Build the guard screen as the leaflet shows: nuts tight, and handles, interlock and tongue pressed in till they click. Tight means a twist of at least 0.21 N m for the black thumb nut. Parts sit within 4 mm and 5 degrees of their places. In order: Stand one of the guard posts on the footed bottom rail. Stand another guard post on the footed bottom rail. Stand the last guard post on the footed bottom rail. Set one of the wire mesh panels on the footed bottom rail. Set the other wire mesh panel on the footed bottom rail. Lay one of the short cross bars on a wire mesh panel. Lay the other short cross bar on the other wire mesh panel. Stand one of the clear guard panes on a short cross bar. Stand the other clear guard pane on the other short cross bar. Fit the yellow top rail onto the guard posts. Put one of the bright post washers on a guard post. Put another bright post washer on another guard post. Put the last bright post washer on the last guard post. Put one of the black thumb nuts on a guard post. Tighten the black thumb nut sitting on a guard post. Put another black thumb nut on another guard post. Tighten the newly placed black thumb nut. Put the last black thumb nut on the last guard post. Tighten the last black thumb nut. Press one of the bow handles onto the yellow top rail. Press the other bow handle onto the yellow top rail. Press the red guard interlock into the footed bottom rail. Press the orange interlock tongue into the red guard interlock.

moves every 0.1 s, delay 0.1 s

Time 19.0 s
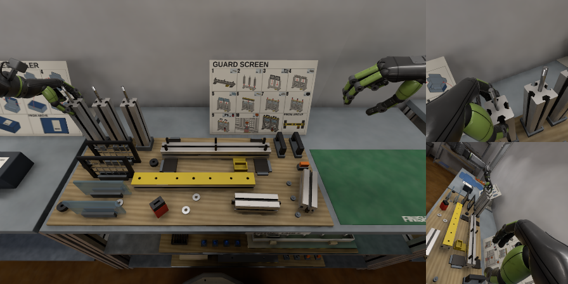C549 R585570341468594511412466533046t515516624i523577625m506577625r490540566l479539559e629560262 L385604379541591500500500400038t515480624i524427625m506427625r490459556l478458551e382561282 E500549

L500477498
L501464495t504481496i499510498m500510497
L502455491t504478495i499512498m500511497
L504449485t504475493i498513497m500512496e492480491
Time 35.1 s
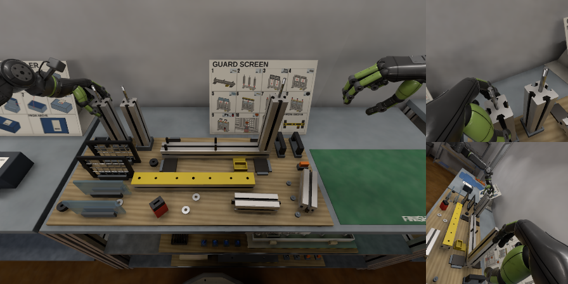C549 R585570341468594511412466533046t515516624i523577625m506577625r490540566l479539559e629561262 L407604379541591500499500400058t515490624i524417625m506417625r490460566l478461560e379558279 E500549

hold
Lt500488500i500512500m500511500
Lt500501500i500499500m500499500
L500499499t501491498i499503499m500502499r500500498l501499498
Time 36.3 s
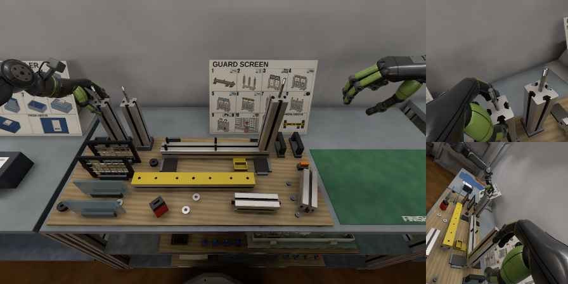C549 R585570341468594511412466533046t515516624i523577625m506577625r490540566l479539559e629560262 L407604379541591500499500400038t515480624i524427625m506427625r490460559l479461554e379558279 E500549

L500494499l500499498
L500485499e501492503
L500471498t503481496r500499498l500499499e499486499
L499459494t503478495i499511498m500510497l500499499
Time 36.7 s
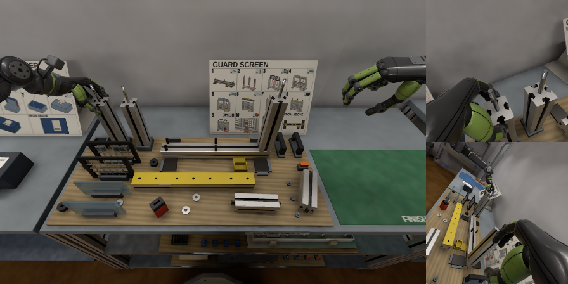C549 R585571341468594511412466533046t515516624i523577625m506577625r490540566l479539559e629561262 L407601379541591499499500400038t514480624i523427625m506427625r490459558l478460552e380558279 E500549

L499452488t504476494i499512497m500511496r500499499l500499499
L499446484t504475493i499513497m500512496r500498499
L501447480
L505450479
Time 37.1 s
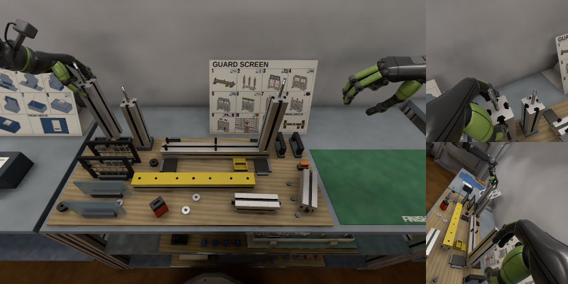C549 R585570341468594511412466533046t515516624i523577625m506577625r490540566l479539559e629560262 L407578373541591500500500400037t515479624i524427625m506427625r490457556l478459551e376549275 E500549

L510451478
L516452478
L523455479e500483496
L530459481
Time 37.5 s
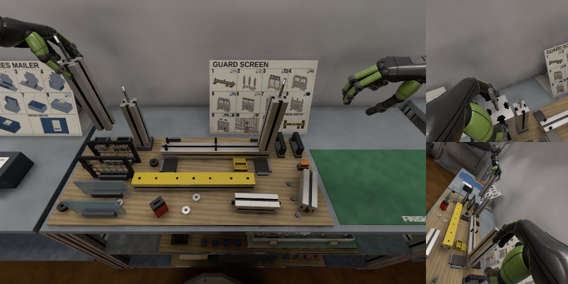C549 R585570341468594511412466533046t515516624i523577625m506577625r490540566l479539559e629561262 L414559364541591500500500400037t515479624i524427625m506427625r490457556l478459551e375543271 E500549

L537464483
L543470485
L546476487
L549481489
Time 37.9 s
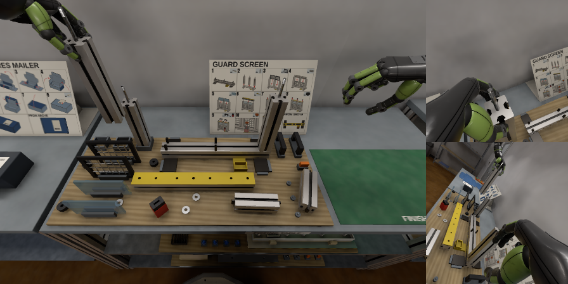C549 R585570341468594511412466533046t515516624i523577625m506577625r490540566l479539559e629561262 L429547359542591500500500400037t515479624i524427625m506427625r490457556l478459551e377538273 E500549

L550485492
L551489493e517485519
L552492495e519484519
L552496496
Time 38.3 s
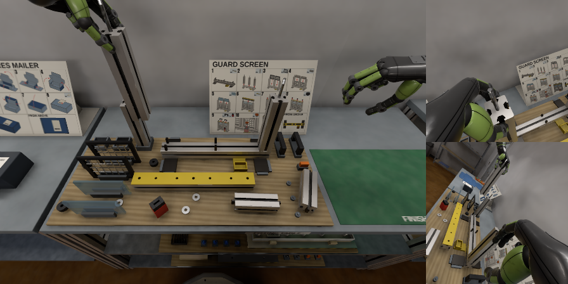C549 R585570341468594511412466533046t515516624i523577625m506577625r490540566l479539559e629561262 L451542356542591500500500400037t515479624i524427625m506427625r490457556l478459551e382533280 E500549

L551499498
L551503501
L550508503
L549512505e530495523
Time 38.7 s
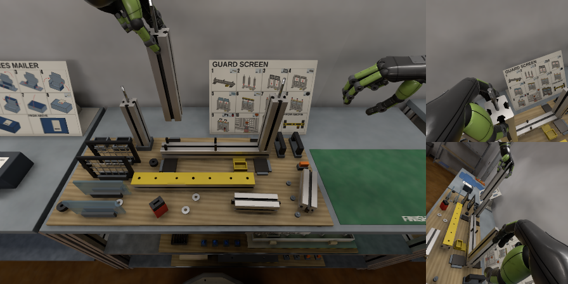C549 R585570341468594511412466533046t515516624i523577625m506577625r490540566l479539559e628561262 L476544357542591500499500400037t515479624i524427625m506427625r490457556l478459551e396528293 E500549

L545518508e530497521
L540524511e529504521
L533529513e526509519
L526533515e522512516
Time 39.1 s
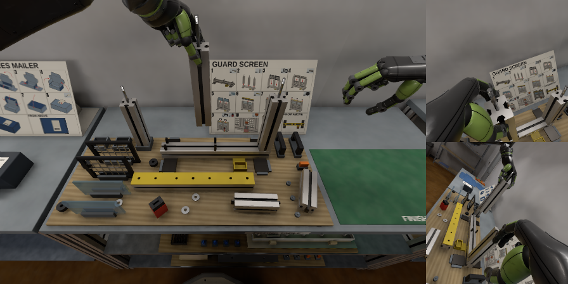C549 R585570341468594511412466533046t515516624i523577625m506577625r490540566l479539559e628561262 L493553361542591499499500400037t515479624i524427625m506427625r490457556l478459551e405528300 E500549

L518532513
L510528509
L504521505
L501516503
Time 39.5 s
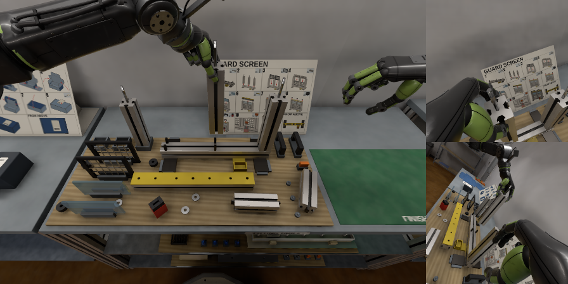C549 R585570341468594511412466533046t515516624i523577625m506577625r490540566l479539559e628560262 L501568366542591499499500400037t515479624i524427625m506427625r490457556l478459551e412534305 E500549

L500512501
L499511499
L499509498
L498507498
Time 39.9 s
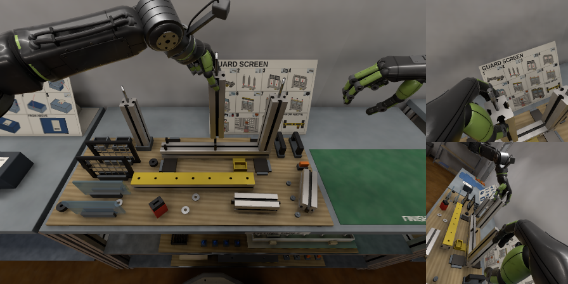C549 R585570341468594511412466533046t515516624i523577625m506577625r490540566l479539559e628560262 L501574367542591500499500400037t515479624i524427625m506427625r490457556l478459551e412538306 E500549

L498506499
L498506499
L499505499
L499504498
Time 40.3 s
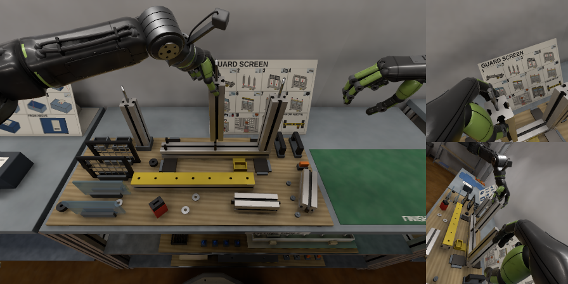C549 R585570341468594511412466533046t515516624i523577625m506577625r490540566l479539559e628560262 L501577367542591500499500400037t515479624i524427625m506427625r490457556l478459551e412539306 E500549

L499502498
hold
hold
hold
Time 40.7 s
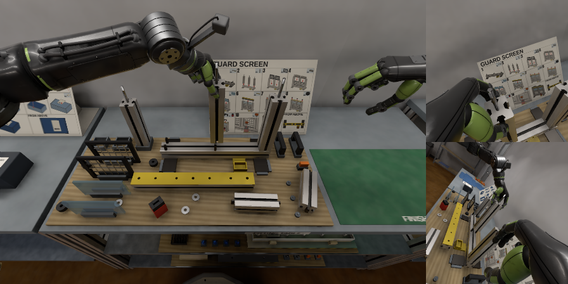C549 R585570341468594511412466533046t515516624i523577625m506577625r490540566l479539559e628560262 L501579367542591500499500400037t515479624i524427625m506427625r490457556l478459551e412540306 E500549

hold
hold
L497497499
hold
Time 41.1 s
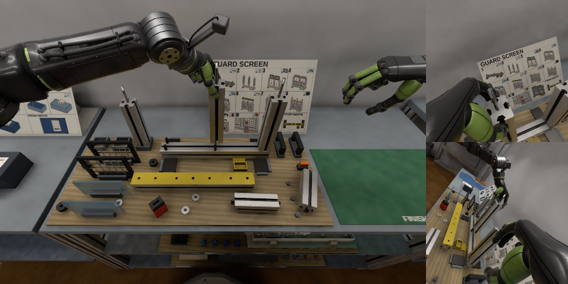C549 R585570341468594511412466533046t515516624i523577625m506577625r490540566l479539559e628560262 L501579367542591500499500400037t515479624i524427625m506427625r490457556l478459551e412540306 E500549

hold
hold
L498499498
L498500499e501497500
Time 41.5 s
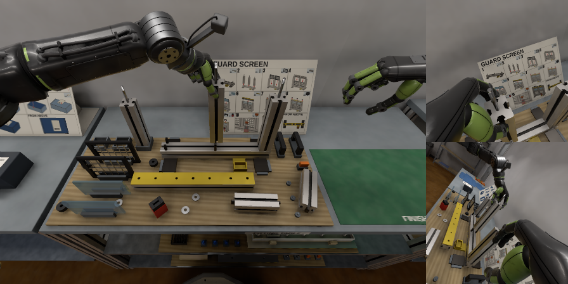C549 R585570341468594511412466533046t515516624i523577625m506577625r490540566l479539559e628560262 L501579367542591500499500400037t515479624i524427625m506427625r490457556l478459551e412540306 E500549

L498501499
L498501499
L497501499
L497500499500501500500
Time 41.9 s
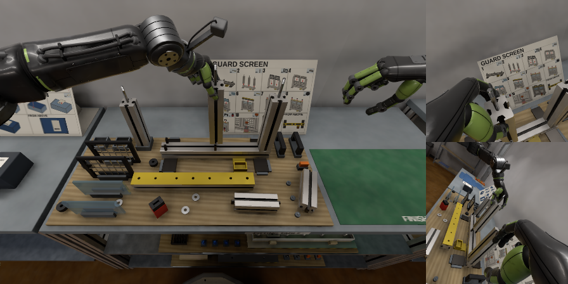C549 R585570341468594511412466533046t515516624i523577625m506577625r490540566l479539559e628560262 L500580367542591500499500400037t515479624i524427625m506427625r490457556l478459551e411540306 E500549

L498499499
hold
hold
hold
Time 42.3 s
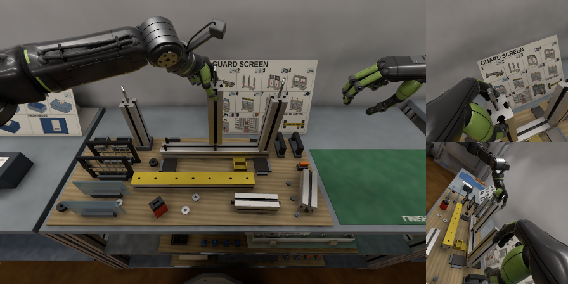C549 R585570341468594511412466533046t515516624i523577625m506577625r490540566l479539559e628560262 L500581367542591499498500400037t515479624i524427625m506427625r490457556l478459551e411540306 E500549

hold
L499498499
hold
hold
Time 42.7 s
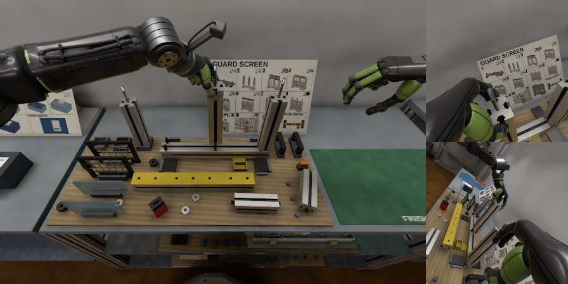C549 R585570341468594511412466533046t515516624i523577625m506577625r490540566l479539559e628560262 L500581367542591499498500400037t515479624i524427625m506427625r490457556l478459551e411540306 E500549

L499498498
L500501498
L499504498
L499506499
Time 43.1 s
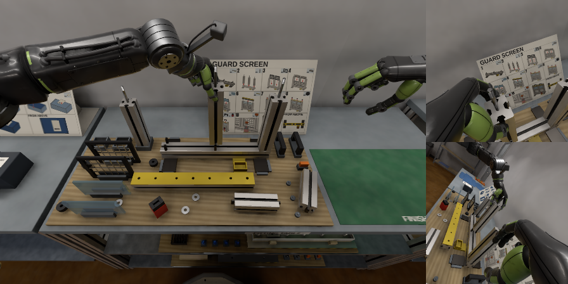C549 R585570341468594511412466533046t515516624i523577625m506577625r490540566l479539559e628560262 L500582367542591499498500400037t515479624i524427625m506427625r490457556l478459551e411541306 E500549

L498505499
L498504499499499500500t502476494i499513497m499513496
L498504499
hold
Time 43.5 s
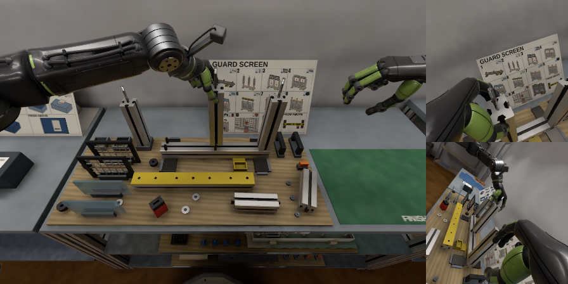C549 R585570341468594511412466533046t515516624i523577625m506577625r490540566l479539559e628561263 L500583368542591499499500400037t516479624i524427625m506427625r490457556l478459551e412542307 E500549

hold
L498499498
L498495498
L499492498
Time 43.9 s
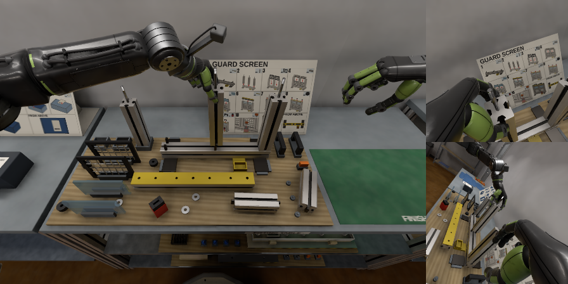C549 R585570341468594511412466533046t515516624i523577625m506577625r490540566l479539559e628561262 L500582367542591499499499400037t515480624i524427625m506427625r490457556l478459551e412541306 E500549

L499490498
L499491498
hold
hold
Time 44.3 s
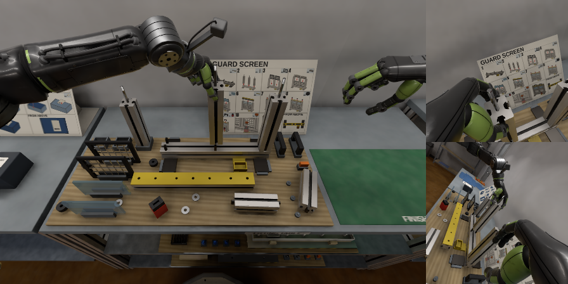C549 R585570341468594511412466533046t515516624i523577625m506577625r490540566l479539559e628560262 L500580367542591499499499400037t515480624i524427625m506427625r490457556l478459551e412540306 E500549

hold
hold
L498498499
L498498499
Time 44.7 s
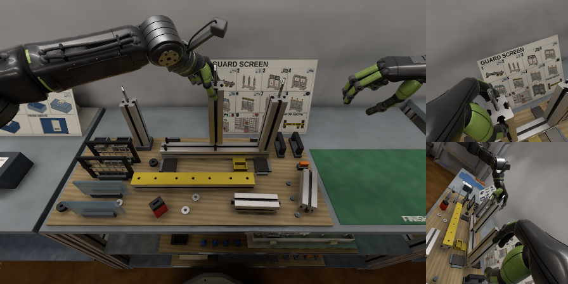C549 R585570341468594511412466533046t515516624i523577625m506577625r490540566l479539559e628560262 L500580367542591499499499400037t515480624i524427625m506427625r490457556l478459551e412540306 E500549

L498498499500501500500
L498498499
L498499499
L498503500
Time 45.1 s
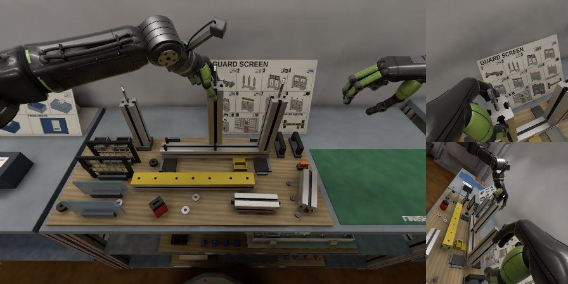C549 R585570341468594511412466533046t515516624i523577625m506577625r490540566l479539559e628560262 L500581367542591498498499400037t515480624i524427625m506427625r490457556l478459551e412541306 E500549

L498506500
hold
L498499499
L498498498
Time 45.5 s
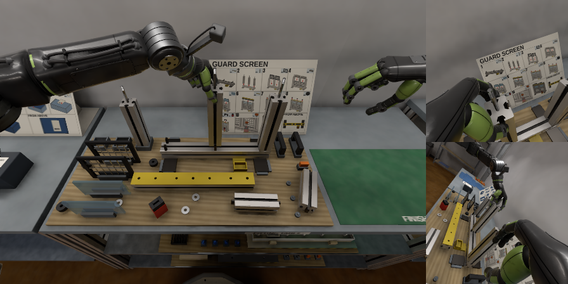C549 R585570341468594511412466533046t515516624i523577625m506577625r490540566l479539559e628560262 L500583368542591498498499400037t515480624i524427625m506427625r490457556l478459551e411542306 E500549

L498498497
hold
L499497497
hold
